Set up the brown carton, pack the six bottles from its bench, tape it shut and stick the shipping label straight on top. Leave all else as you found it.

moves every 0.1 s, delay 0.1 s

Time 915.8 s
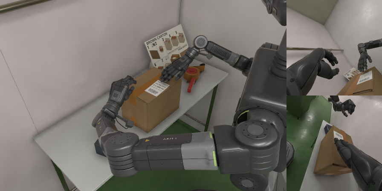C540 R545686503491599495413490451030t556604574i526644597m504653602r482644597l460623585e637663493 L485656456541531586485595473013t515467624i524440625m507439625r490460566l478461559e485631346

R501520500500497500500
R502517501
R505515503501499499500r500499502
R507513505501499497500i500498502m500497505r500499502
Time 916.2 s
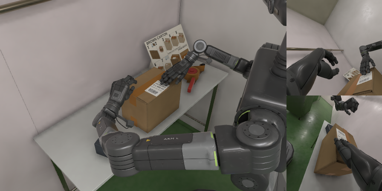C540 R546691504487599493415486449034t556604574i527647592m504659594r482648593l460623585e638665491 L486656456541531586485595473013t515467624i524440625m507439625r490460566l478461559e485631347

R509508508m500495507
R509500508m500492510r500495507
R508492506i500493509m500489513r500494508
R504481502502501496500i500492509r500493508
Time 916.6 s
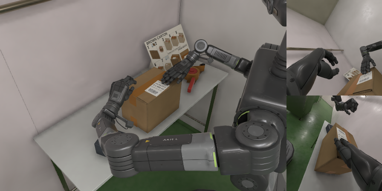C540 R548690507488599493416486448033t556604574i527646594m505657597r482647595l460623585e639664492 L485656456541531586485595473013t515467624i524440625m507439625r490460566l478461559e485631346

R502472501501502497500m499492509r500494506
R506466504500503499500i500500501m499495506r500499500
R512464509499503502500i500503498m500501499r500502497
R522464516498503505500i500502498m500503497r500503497e512492501
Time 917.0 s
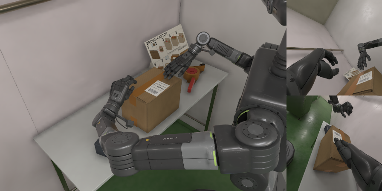C540 R551678509488599494414487451027t556604574i527643598m504649606r482643599l460623585e640659495 L485656456541531586485595473013t515467624i524440625m507439625r490460566l478461559e485631347

R527465522497504506500i500502498m500504496e513495498
R525472520497504505500e511496499
R518480514497503504500i500502498
R509490506i500502497
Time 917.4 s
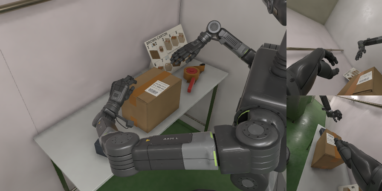C540 R560667517480597490413478457030t556604574i527644597m504654602r482645597l460623585e645657495 L486656456541531586485595473013t515467624i524440625m507439625r490460566l478461559e485632346

R503495501
Ri500500499
Ri500499501
hold
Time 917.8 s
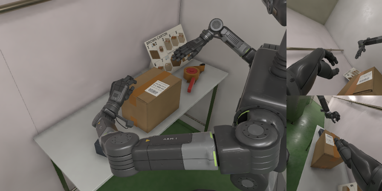C540 R560666518480597490413477457030t556604574i527644596m504654602r482645598l460623585e645657495 L485656456541531586485595473013t515467624i524440625m507439625r490460566l478461559e485632346

hold
hold
hold
hold
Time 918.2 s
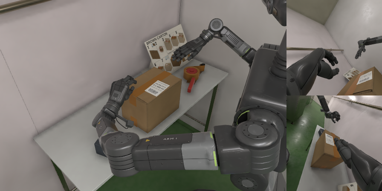C540 R560666518480597490413477457030t556604574i527644597m504654602r482645598l460623585e645657495 L485656456541531586485595473013t515467624i524440625m507439625r490460566l478461559e485632346

hold
hold
hold
hold
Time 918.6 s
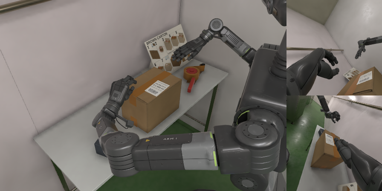C540 R560666518480597490413477457030t556604574i527644597m504654602r482645598l460623585e645657495 L485656456541531586485595473013t515467624i524440625m507439625r490460566l478461559e485632346

done
